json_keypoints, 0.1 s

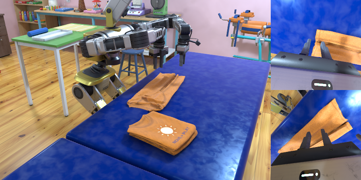R 298 95 101, 0 0 -100, 40 92 0, 35. L 397 228 97, 0 0 -100, 10 -99 0, 33. Base. Camera 924 -1173 615, -48 77 -43, 85 52 -1
{"right": {"points": [298.5, 95.0, 220.6, 286.9, 69.6, 100.7, 309.0, 120.0, 100.5]}, "left": {"points": [397.7, 228.7, 217.3, 400.0, 201.7, 97.3, 394.4, 254.8, 97.2]}, "base": [0.0, 0.0, 0.000]}

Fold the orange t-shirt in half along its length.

{"right": {"points": [294.1, 123.7, 211.4, 286.4, 97.4, 91.4, 300.7, 150.5, 91.4]}, "left": {"points": [397.8, 225.8, 207.4, 400.2, 198.7, 87.5, 394.7, 251.8, 87.3]}}
